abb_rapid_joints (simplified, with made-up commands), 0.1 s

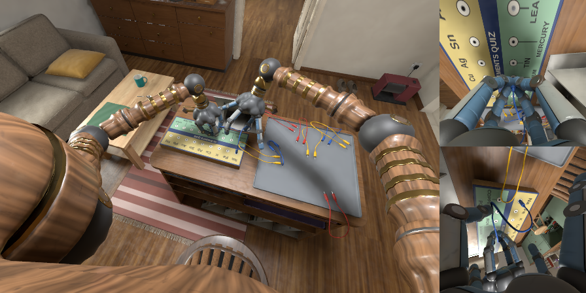R joints 12 73 -88 71 103 -86 -91, 640 115 145, -42 27 -87, -73 46 50, 120, tips 0 -70 179, 142 0 161, 0 70 179, -144 0 159. L joints 60 56 -89 104 68 -88 -94, 644 231 72, 1 -26 -97, 70 69 -18, 5, tips 0 12 178, 11 1 178, 1 -12 179, -15 0 179. Torso joints 379. Base. Camera 105 25 811, 52 17 -83, 31 -95 0
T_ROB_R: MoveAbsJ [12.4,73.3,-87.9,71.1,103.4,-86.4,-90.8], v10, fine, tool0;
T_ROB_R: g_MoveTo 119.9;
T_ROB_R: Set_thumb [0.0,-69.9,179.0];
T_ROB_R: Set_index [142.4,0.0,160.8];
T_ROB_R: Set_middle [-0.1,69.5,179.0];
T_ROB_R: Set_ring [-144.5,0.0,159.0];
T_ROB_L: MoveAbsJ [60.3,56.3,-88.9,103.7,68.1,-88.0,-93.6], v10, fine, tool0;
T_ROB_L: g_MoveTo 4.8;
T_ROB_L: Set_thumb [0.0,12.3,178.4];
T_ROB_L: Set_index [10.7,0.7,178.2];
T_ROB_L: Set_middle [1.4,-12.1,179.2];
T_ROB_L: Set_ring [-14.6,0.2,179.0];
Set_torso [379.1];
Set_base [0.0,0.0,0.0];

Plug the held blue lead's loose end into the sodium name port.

T_ROB_R: MoveAbsJ [12.5,73.5,-87.6,71.4,103.6,-86.8,-90.6], v40, fine, tool0;
T_ROB_R: g_MoveTo 120.0;
T_ROB_R: Set_thumb [0.0,-70.2,178.5];
T_ROB_R: Set_index [146.7,0.0,156.6];
T_ROB_R: Set_middle [-0.1,69.8,179.3];
T_ROB_R: Set_ring [-146.1,0.0,157.4];
T_ROB_L: MoveAbsJ [60.3,56.3,-88.9,103.7,68.1,-87.8,-93.6], v10, fine, tool0;
T_ROB_L: g_MoveTo 0.0;
T_ROB_L: Set_thumb [2.0,-7.7,165.6];
T_ROB_L: Set_index [-12.3,-0.3,163.2];
T_ROB_L: Set_middle [-2.5,18.9,157.2];
T_ROB_L: Set_ring [16.4,0.2,157.2];
Set_base [0.2,0.2,0.0];
